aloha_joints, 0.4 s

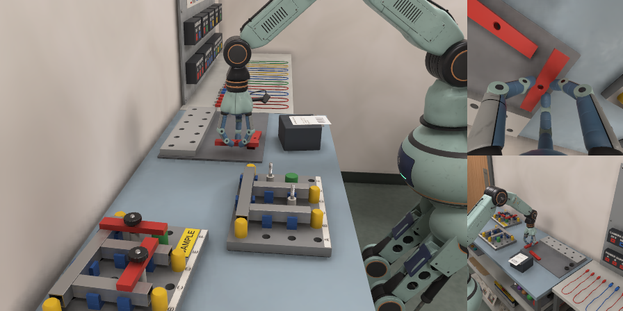R joints -8 39 85 -1 49 -82, 549 84 900, 0 1 -100, -1 100 1, 23, tips 0 -26 147, 13 9 146, -15 10 145. Torso joints 277. Base. Camera 425 1221 1370, 11 -91 -41, -99 -12 0
[-0.143, 0.675, 1.486, -0.012, 0.847, -1.428, 0.17, 0.000, -0.026, 0.147, 0.013, 0.009, 0.146, -0.015, 0.010, 0.145, 0.277, 0.000, 0.000, 0.000]

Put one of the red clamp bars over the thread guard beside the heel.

[-0.270, 0.593, 1.538, -0.051, 0.882, -1.276, 0.05, 0.000, -0.016, 0.143, 0.005, 0.003, 0.142, -0.011, 0.006, 0.143, 0.277, 0.000, 0.000, 0.000]
